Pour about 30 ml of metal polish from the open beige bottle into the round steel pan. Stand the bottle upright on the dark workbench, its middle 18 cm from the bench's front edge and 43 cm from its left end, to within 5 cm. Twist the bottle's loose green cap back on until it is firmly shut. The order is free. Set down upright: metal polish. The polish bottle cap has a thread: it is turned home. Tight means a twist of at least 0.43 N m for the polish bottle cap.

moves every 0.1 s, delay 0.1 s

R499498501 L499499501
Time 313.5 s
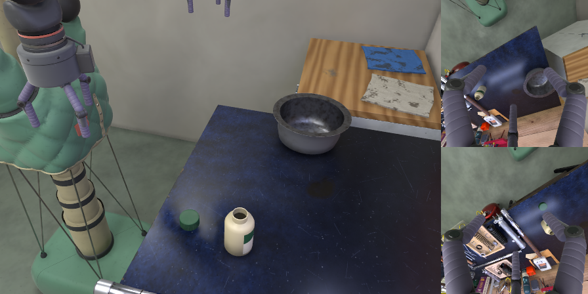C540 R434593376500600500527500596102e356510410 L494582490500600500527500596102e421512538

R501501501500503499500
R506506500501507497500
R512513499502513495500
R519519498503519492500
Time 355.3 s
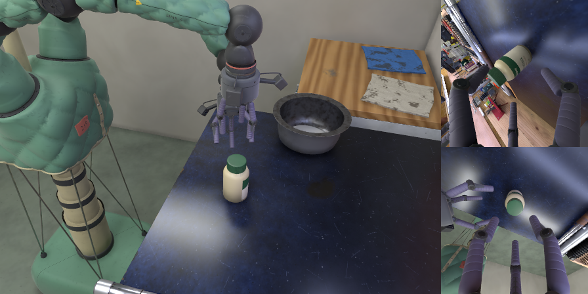C540 R510625416500600500570501429061e424549423 L509655437505564424496576564095e453557523

hold
hold
hold
hold
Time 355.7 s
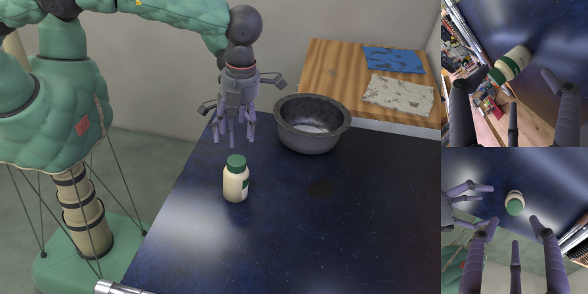C540 R510625416500600500570501429061e424549423 L509655437505564424496576564095e453557523

done
